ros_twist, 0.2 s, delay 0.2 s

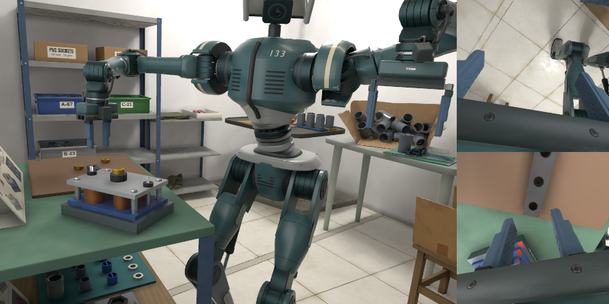R 398 -372 133, 1 -1 -100, -100 1 -1, 42. L 293 425 279, 0 0 -100, 0 -100 0, 110. Base. Camera 1037 505 361, -82 -53 -22, -55 83 5

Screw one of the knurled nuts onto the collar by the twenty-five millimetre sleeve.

right_twist: {linear: {x: -0.147, y: -0.169, z: -0.054}, angular: {x: 0.00, y: 0.00, z: 0.00}}
right_gripper: {position: 0.042}
left_twist: {linear: {x: 0.000, y: 0.000, z: 0.000}, angular: {x: 0.00, y: 0.00, z: 0.00}}
left_gripper: {position: 0.110}
cmd_vel: {linear: {x: 0.000, y: 0.000}, angular: {z: 0.00}}
